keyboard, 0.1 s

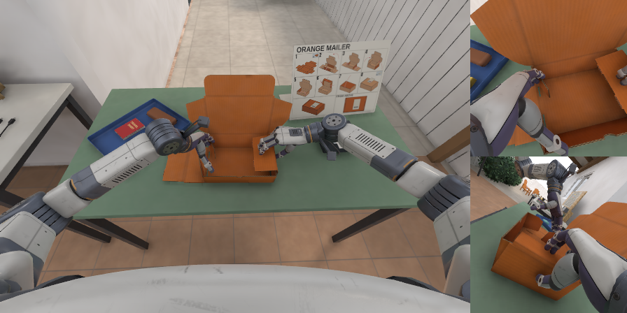R 124 553 408, -51 86 0, -86 -51 1, 52, tips 15 13 125, 24 80 125, 6 79 125, -10 40 66, -21 39 60. L -80 542 388, 49 86 -15, 11 -23 -97, 96, tips 15 27 114, 24 -123 114, 3 -122 116, -12 -122 112, -28 -118 92. Base. Head 0 55. Camera 1404, 0 81 58, 100 0 0

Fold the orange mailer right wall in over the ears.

L> f2 s2 index -1 0 0 middle 1 1 0
